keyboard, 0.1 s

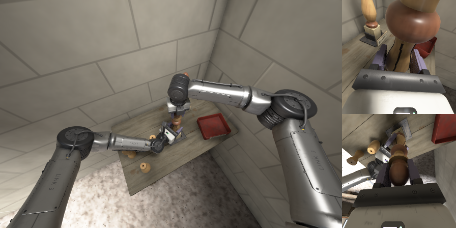R 30 471 299, 0 100 0, 98 0 21, 40. L 33 626 303, 67 18 72, 73 0 -68, 55. Base. Head -4 58. Camera 1493, 0 85 53, 100 0 0

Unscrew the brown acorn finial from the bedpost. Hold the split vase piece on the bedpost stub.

R> q13 x10 L> x10
